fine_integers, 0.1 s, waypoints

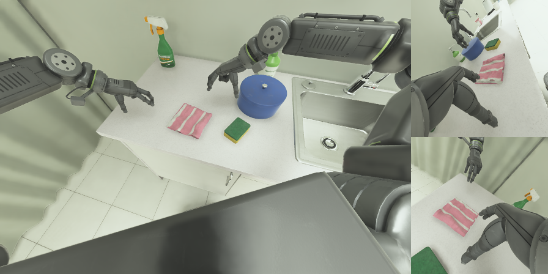R 474 -176 1060, -11 9 -99, 63 77 0, 81, tips 13 -10 103, 20 89 104, 5 90 105, -8 34 55, -18 32 50. L 523 121 1017, 1 -14 -99, -2 99 -14, 81, tips 12 11 103, 20 -89 104, 5 -89 105, -9 -34 55, -18 -33 50. Camera 120 -18 1390, 50 -14 -86, -26 -97 0
47409,-17579,105980,-10126,-28286,-688,8060,1274,-1029,10333,2034,8916,10407,525,8958,10538,-811,3423,5532,-1787,3242,4987,52349,12142,101652,-268,31275,-2155,8060,1249,1052,10314,2004,-8872,10445,523,-8945,10490,-875,-3425,5500,-1824,-3291,4994

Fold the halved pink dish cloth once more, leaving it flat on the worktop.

done
